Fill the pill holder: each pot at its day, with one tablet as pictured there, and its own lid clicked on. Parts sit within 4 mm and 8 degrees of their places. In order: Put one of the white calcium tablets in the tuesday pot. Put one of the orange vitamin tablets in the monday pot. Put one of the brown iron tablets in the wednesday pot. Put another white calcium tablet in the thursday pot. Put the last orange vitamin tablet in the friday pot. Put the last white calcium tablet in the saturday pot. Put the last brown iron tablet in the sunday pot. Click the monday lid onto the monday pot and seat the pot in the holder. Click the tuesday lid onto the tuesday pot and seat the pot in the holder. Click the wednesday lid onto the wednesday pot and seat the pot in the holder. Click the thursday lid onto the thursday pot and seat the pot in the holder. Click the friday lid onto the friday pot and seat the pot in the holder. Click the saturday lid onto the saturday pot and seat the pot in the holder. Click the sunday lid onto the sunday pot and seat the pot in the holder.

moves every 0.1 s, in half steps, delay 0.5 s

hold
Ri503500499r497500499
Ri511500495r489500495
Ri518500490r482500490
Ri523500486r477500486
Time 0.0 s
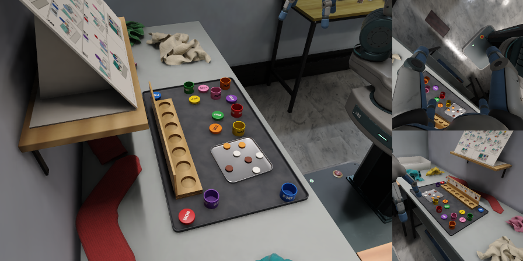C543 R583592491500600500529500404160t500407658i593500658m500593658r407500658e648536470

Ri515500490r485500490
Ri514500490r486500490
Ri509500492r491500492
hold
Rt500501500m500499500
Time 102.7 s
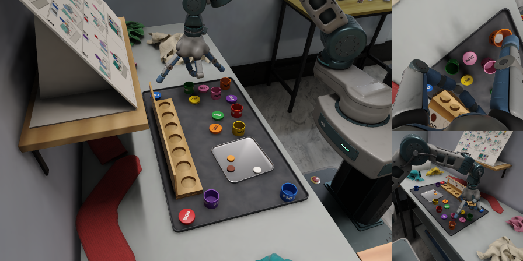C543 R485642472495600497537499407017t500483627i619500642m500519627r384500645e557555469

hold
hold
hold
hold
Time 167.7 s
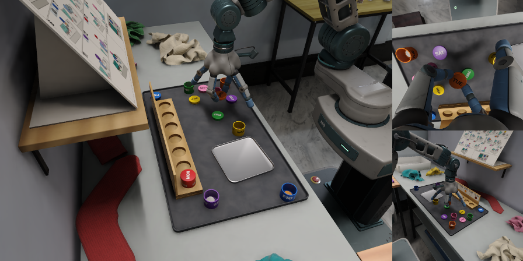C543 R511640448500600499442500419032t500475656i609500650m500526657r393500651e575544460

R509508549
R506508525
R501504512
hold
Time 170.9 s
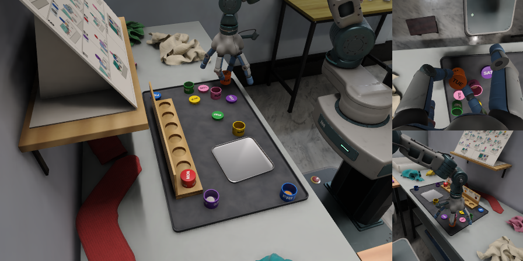C543 R517643482500600500445500416032t500474656i600500655m500525657r402500656e581544472

R499472497
R495454487500496500500
R490442471500492500500
R478444440500490500500
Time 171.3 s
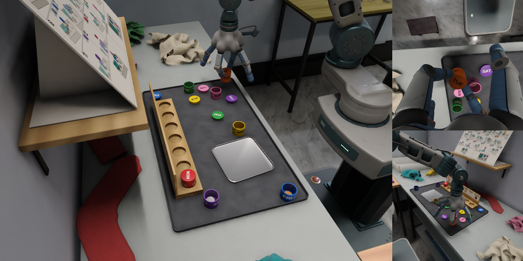C543 R517641482500600500445500416032t500474656i600500655m500525657r402500656e581544472

R470456416500488500500
R464474402500486500500e476508472
R464488397500488500500e466512470
R465496398498488499500e459508466
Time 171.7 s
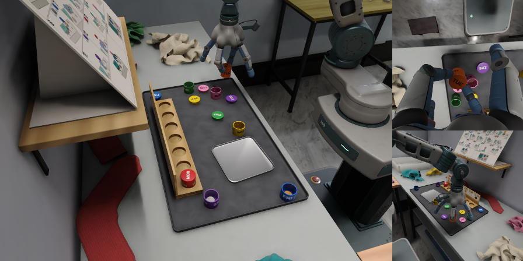C543 R517634480500600500446500416032t500474656i600500655m500525657r402500656e583543471

R463500395498486499500
R462502396500486500500
R464500397500488500500
R464500397500488500500
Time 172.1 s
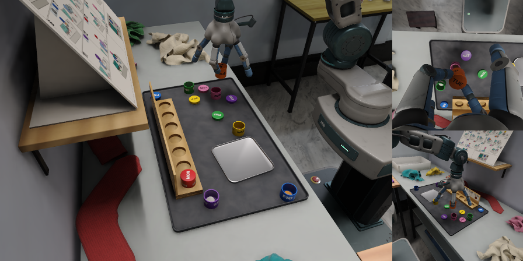C543 R510626462500600500454500411032t500474656i600500655m500525657r402500656e581542466

R464500397499488502500
R464500397499488502500
R465500396500486500500
R465502396500486500500
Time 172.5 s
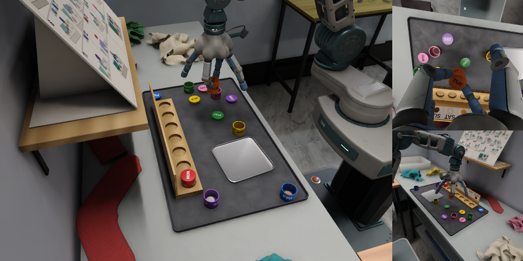C543 R503626440500600500463501407032t500474656i600500655m500525657r402500656e572543457

R464502397499488502500
R464504397499488502500e451530436
R463510399499488502500e451538436
R466526405500488500500
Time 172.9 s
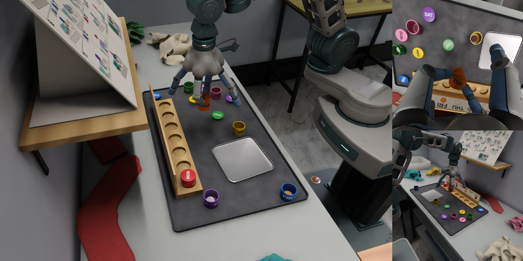C543 R495625418500600500471500404032t500474656i600500655m500525657r402500656e562546447

R470538416498488499500
R480544441497490501500
R490542471
R497528492499498502500
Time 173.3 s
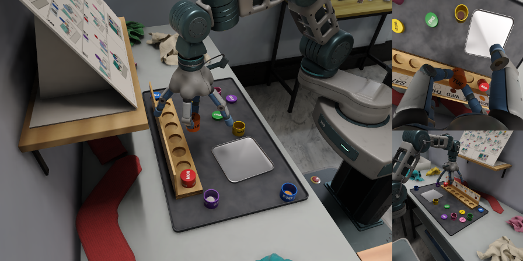C543 R488626396500600501481501402032t500474656i600500655m500525657r402500656e551551433

R499516497
hold
hold
hold
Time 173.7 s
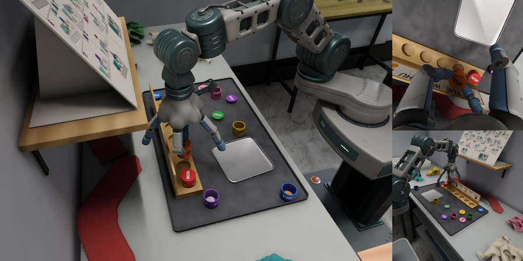C543 R482634381501600500488500401032t500474656i600500655m500525657r402500656e542559421

hold
R500508500
R500518500
R500526500
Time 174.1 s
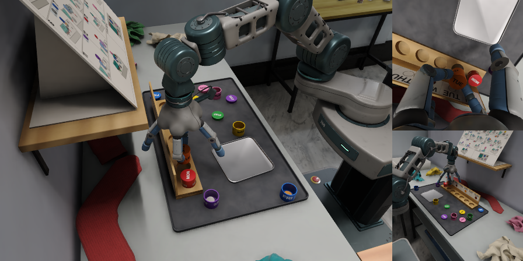C543 R482637380500600500489500401032t500474656i600500655m500525657r402500656e541561419

R500526500
R500524500
R500520500
R500516500
R500516500
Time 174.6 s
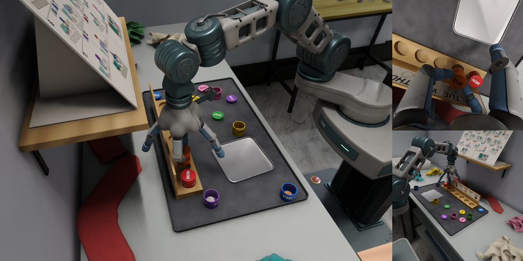C543 R482639380500600500488500401032t500474656i600500655m500525657r402500656e541561419

R500514500
R500512500
hold
R500502500
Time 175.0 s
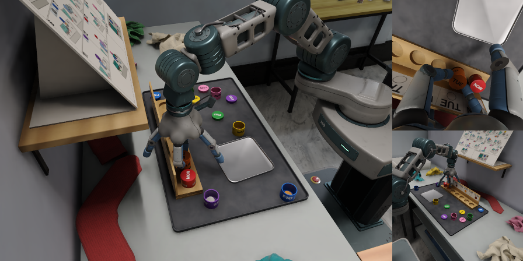C543 R482644380500600500489500401032t500474656i600500655m500525657r402500656e540562419

hold
hold
R500500500500502500500t500512495i499500500m500480491
Rt500499500i499500500m500499500
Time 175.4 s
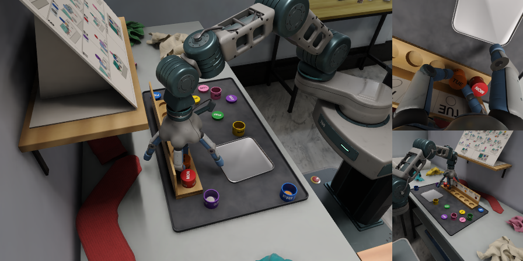C543 R482647380500600500488500401032t500474656i600500655m500525657r402500656e540563419

R499500502t500498500i501500500m500502500
Rt500496500i501500500m500504500
R501500503
hold
Rm500502500
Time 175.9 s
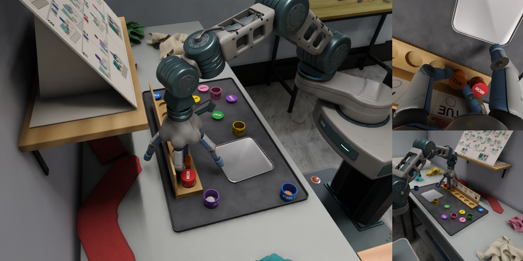C543 R482647380500600500488500401033t500474656i599500655m500526657r402500656e540563419

R500496500t500499500i512500493m500503500r487500493
R499482502t500498501i514500491m500503500r485500491
R500462504t500498501i513500491r485500491
R502436514500502500500i511500492m500502500r489500492
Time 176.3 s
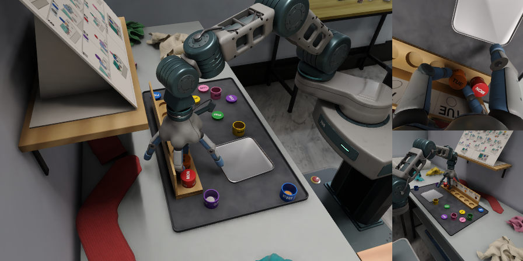C543 R482647380500600500488500401040t500470656i600500655m500529657r402500656e540563419

R503418530500504500500i509500493r490500492
R505424558t500499500i508500493r493500494
R508440584500504500500i506500495r494500495e524474554
R509462600r496500496e529478563
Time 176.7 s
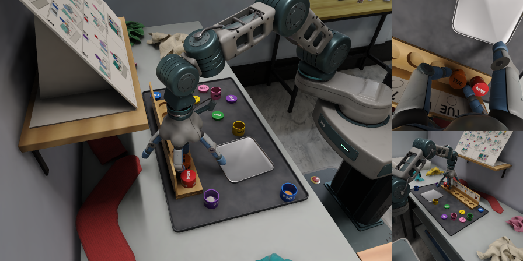C543 R482646380500600500488500401044t500468656i608500651m500532657r393500651e540563419

R510480607501504498500e529482563
R511494608i501500499r498500498e528484561
R510498610500504500500e528486561
R510500610500504500500e527488558
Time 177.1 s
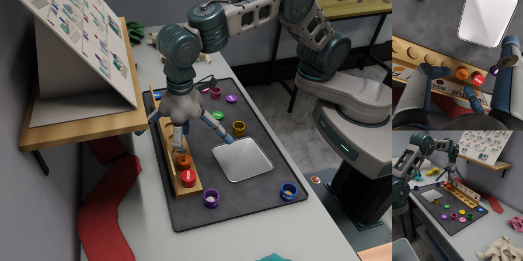C543 R483631387500600500486500401048t500467657i620500642m500534657r381500642e544556424

R510500610e524490554
R510502610501504498500e524492552
R510506610e522498551
R510518607502504501500
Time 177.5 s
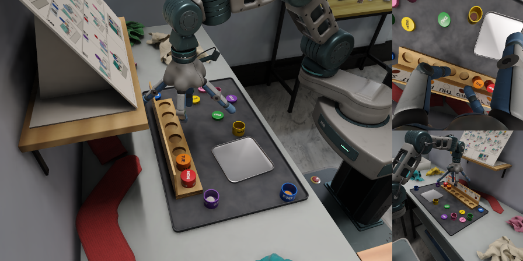C543 R484625409500600500483500401048t500466657i624500638m500534657r377500639e550552438

R509532600502504501500
R508554584500504500500
R506570565500504500500
R504566538
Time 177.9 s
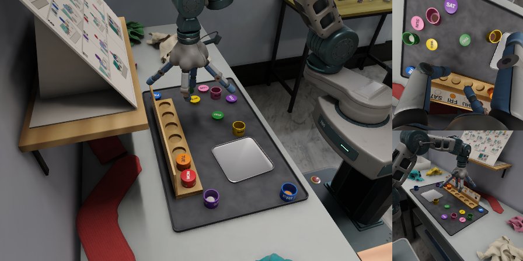C543 R487626433500600499481499402048t500466657i624500638m500534657r376500638e556550450

R501552516
R500532504
R500516500
hold
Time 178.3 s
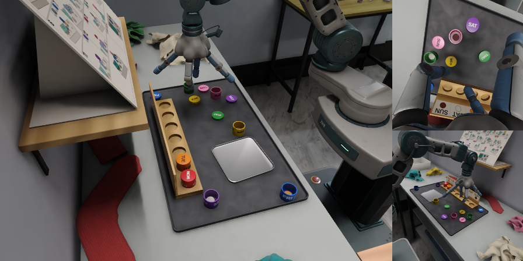C543 R488632454500600499478499402048t500466657i624500638m500534657r376500638e558551460

hold
hold
R500516500
R500532500
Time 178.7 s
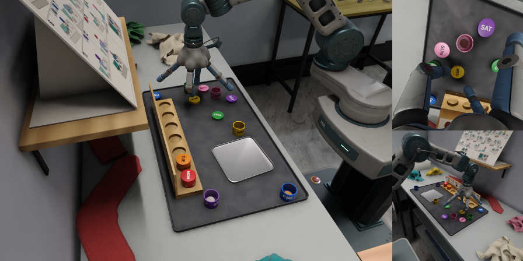C543 R489644459500600500477500403048t500466657i624500638m500534657r376500638e556553462

R500544500
R500542500
R500532500
R500516500
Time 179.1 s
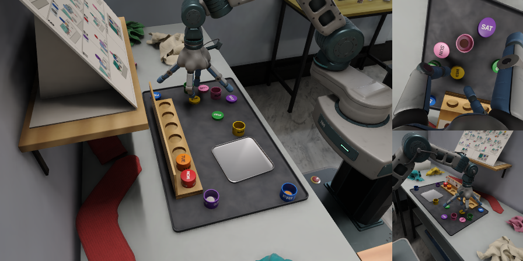C543 R489645459500600500477500403048t500466657i624500638m500534657r376500638e556554462

R500506500
hold
hold
R500500500t500504500m500496500
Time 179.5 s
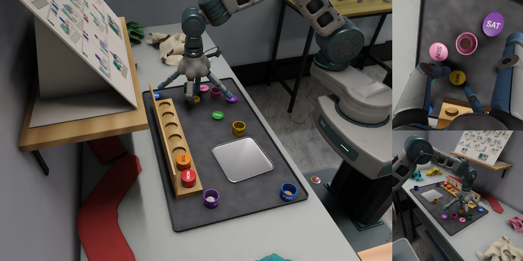C543 R489653459500600500477500403048t500466657i624500638m500534657r376500638e554556462

R500502500
Rt500504500m500496500
Rt500504500m500496500
Rt500504500m500496500
R500498500t500504500m500496500
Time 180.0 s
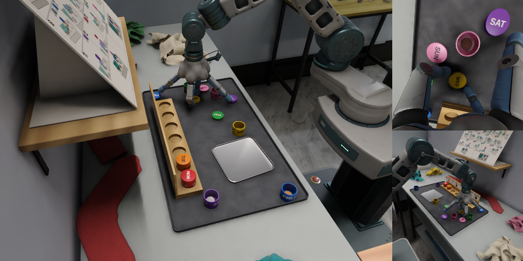C543 R489655459500600500477500403048t500466657i624500638m500534657r376500638e553557462

R500486500t500503499m500495498
R502472496t500512494i497500502m500481491r503500502
R510456489t500520489i494500505m500468482r506500505
R520446477t500522488i493500506m500465479r507500506
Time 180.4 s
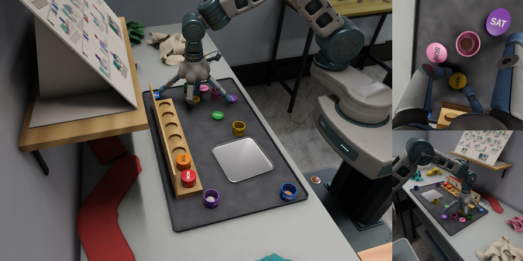C543 R489655459500600500477500403039t500471657i624500638m500529657r376500638e553557462

R540448455i493500505r507500505e546472487
R557458434i493500505r507500505
R568474422i493500505m500465479r507500505
R569488418i493500505r507500505
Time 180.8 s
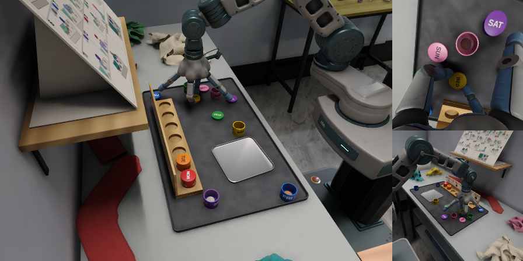C543 R489652459500600500477500403034t500474657i623500639m500527657r377500639e554556462

R572496417i493500505r507500505
R571500419i493500504r507500504
R568502420t500520490i493500504r507500504
R564504425i493500504r507500504
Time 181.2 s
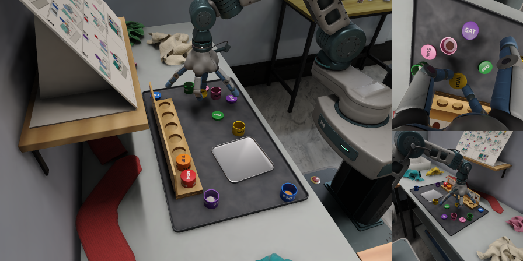C543 R497642450499600500477500403032t500476656i615500645m500527657r385500645e563549459

R551506442i493500504r507500504
R535508461
R518506478
R508504488
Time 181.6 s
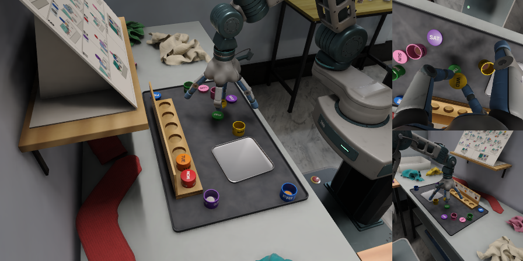C543 R512640433499600500477500403032t500476656i607500651m500527657r393500651e574544454

R502502496
hold
hold
hold
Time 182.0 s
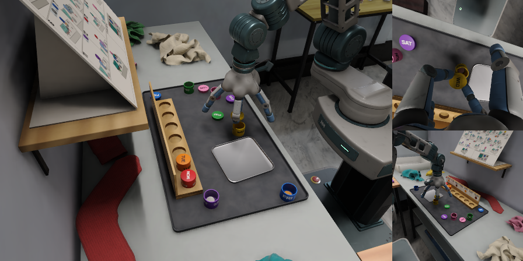C543 R523642420499600500477500403032t500476656i599500655m500527657r401500655e579542451

R499510502
R501520503
R501522503
R502520501e496510496
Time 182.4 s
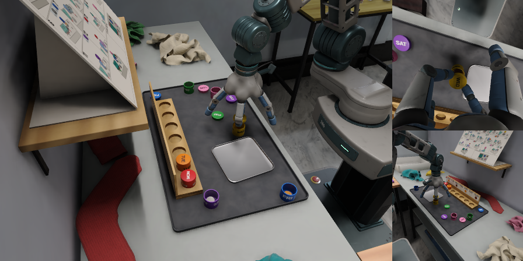C543 R524642419500600500477500403032t500476656i598500656m500527657r402500656e579542450

R500516500e497512496
R500512500
R498514499
R500516500
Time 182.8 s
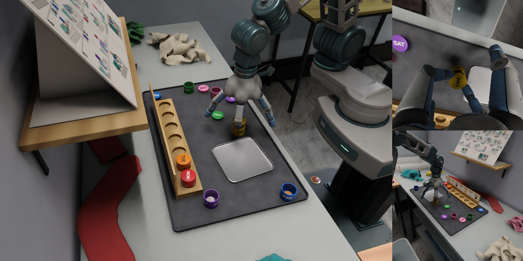C543 R524645419500600500477500403032t500476656i598500656m500527657r402500656e578542450

R502518501
R500524500
R502526501t500522489m500466480
R501526503
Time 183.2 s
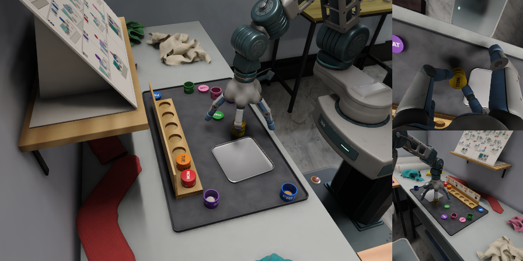C543 R524648419500600500477500403032t500476656i598500656m500527657r402500656e577544449

R501526503
hold
R501514503
R501500503
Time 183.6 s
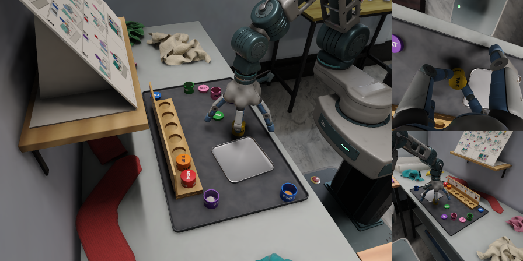C543 R524649419499600499477499403032t500474656i598500656m500525656r402500656e576544449

R502486501
R502470501
R500462500
R500466500
R500476500
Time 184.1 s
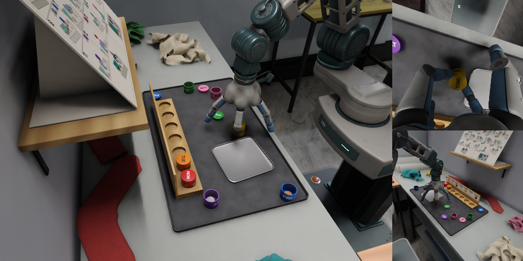C543 R524650419499600499477499403032t500475655i598500656m500526656r402500656e576544449

R498486499
R500494500
hold
R500500500
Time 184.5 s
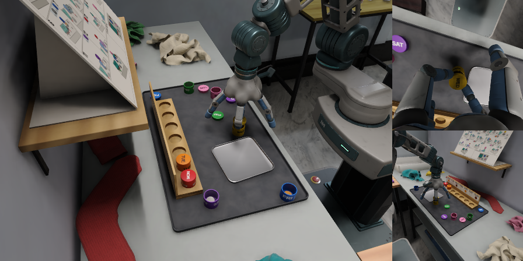C543 R524644419500600500477500403032t500475656i598500656m500526656r402500656e578543450

hold
hold
R500518500
R500534500
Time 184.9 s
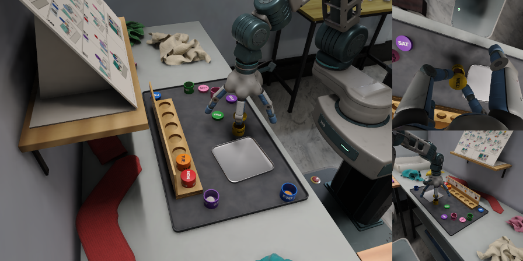C543 R524641419500600500477500403032t500475656i598500656m500526656r402500656e580542451

R500534500
R500524500
R502516501
R500514500
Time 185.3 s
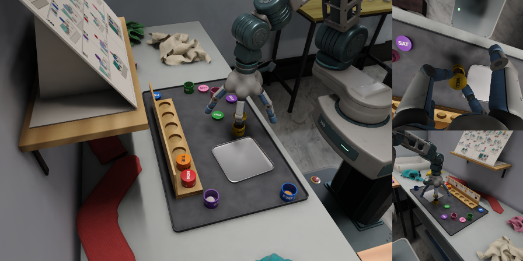C543 R524641419500600500477500403032t500475656i598500656m500526656r402500656e579542451

R500514500
R500516500
R500520500
R500528500
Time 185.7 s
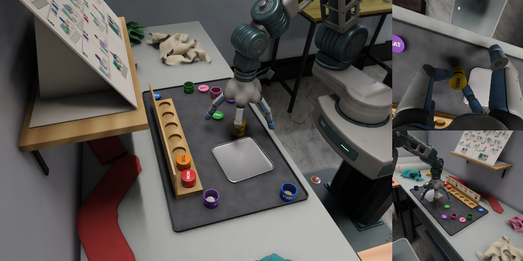C543 R524648419500600500477500403032t500475656i598500656m500526656r402500656e577543449

R502530501
R501530503
R499522502
R502508501
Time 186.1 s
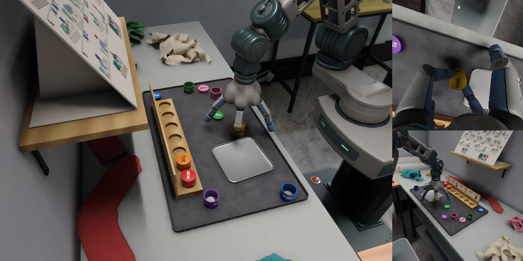C543 R524650419499600499477499403032t500475656i598500656m500526656r402500656e576544449

R503492499
R500478500
R500464500
R500460500
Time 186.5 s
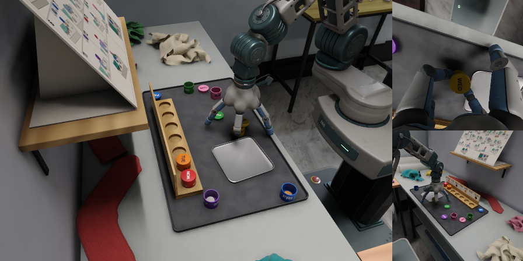C543 R524653419500600500477500403031t500476655i598500656m500526656r402500656e575545448

R500462500
R500466500
R500476500
R500486500
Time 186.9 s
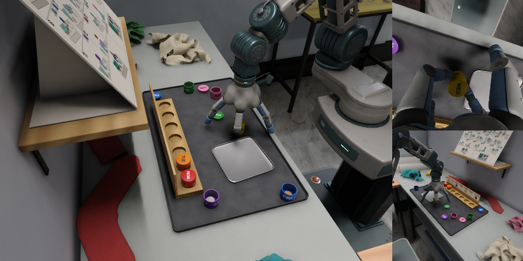C543 R524650419500600500477500403031t500476655i598500656m500526656r402500656e575544448

hold
hold
hold
R500512500
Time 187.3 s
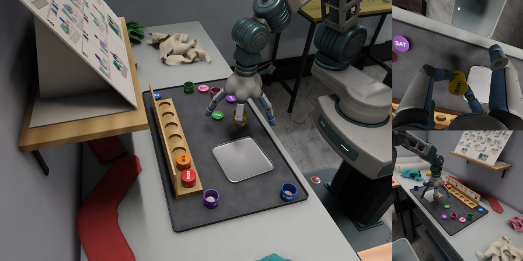C543 R524643419500600500477500403031t500476655i598500656m500526656r402500656e579542450

R502524501
R502536501
R500542500
R500540500e487516491
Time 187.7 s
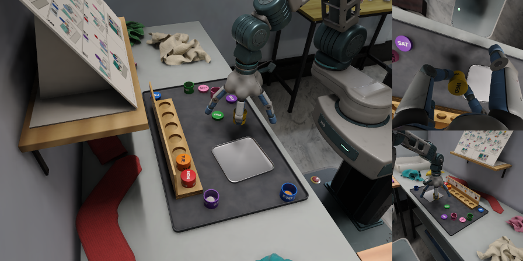C543 R524642419500600500477500403031t500476655i598500656m500526656r402500656e579542451

R500532500
R502520501
R499510497
hold
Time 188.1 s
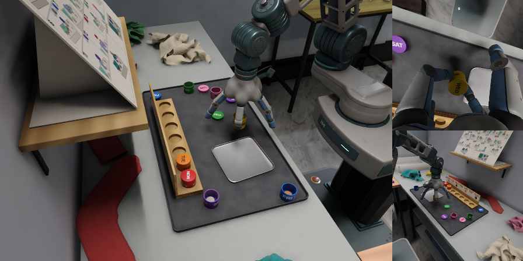C543 R524647419500600500477500403031t500476655i598500656m500526656r402500656e577542450

hold
R500502500
hold
hold
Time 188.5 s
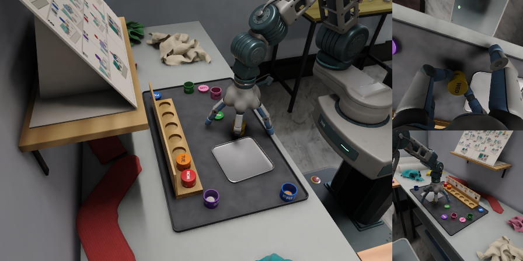C543 R524653419500600500477500403031t500476655i598500656m500526656r402500656e575545448

Rt500511496m500482492
Rt500499500m500499500
Rt500498500m500502500
Rt500496500m500504500
hold
R500500500
Rt500497500i510500495m500503500r490500495
Rt500496501i515500491m500503501r485500491
Rt500496501i518500488m500503501r482500488
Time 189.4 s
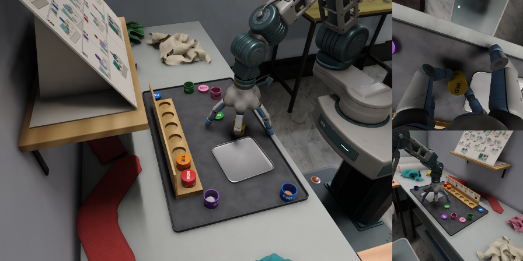C543 R524653419500600500477500403036t500473656i598500656m500528656r402500656e575545448

R498500499t500497501i514500490m500503501r486500489
R498486499i512500491r488500491
R498460499i508500493r492500494
R500450500r495500496
R500462500
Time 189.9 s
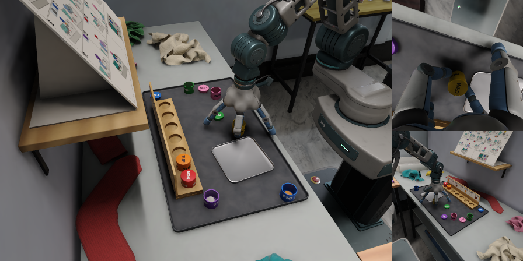C543 R524653419500600500477500403044t500469656i606500652m500532656r394500652e575545448

R500480500r499500499
Ri501500499
hold
hold
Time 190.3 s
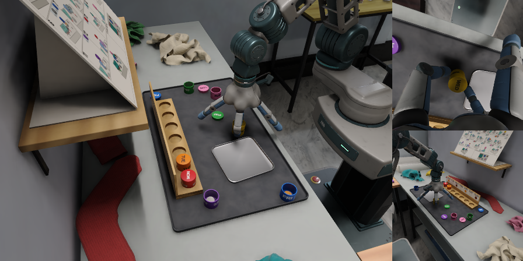C543 R524650419500600500477500403049t500466657i621500641m500534657r378500640e576544449

Rt500504500m500496500
hold
Rt500504500m500495500
Rt500504500m500495500
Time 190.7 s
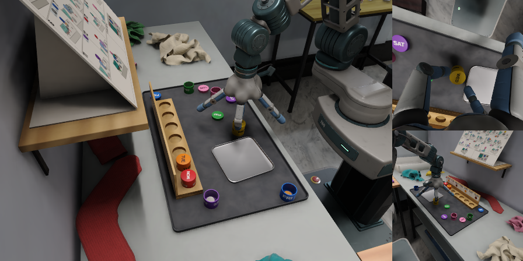C543 R524644419500600500477500403049t500466657i623500639m500534657r376500638e578542450

Rt500504500m500496500
Rt500504500m500495500
Rt500504500m500495500
Rt500504500
Rt500504500m500495500
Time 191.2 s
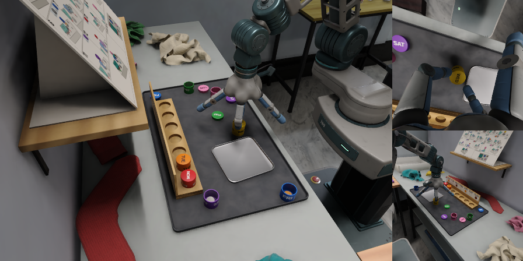C543 R524644419500600500477500403042t500470657i624500638m500531657r376500638e578543450

Rt500504500m500495500
Rt500504500m500495500
Rt500504500m500495500
Rt500504500m500495500
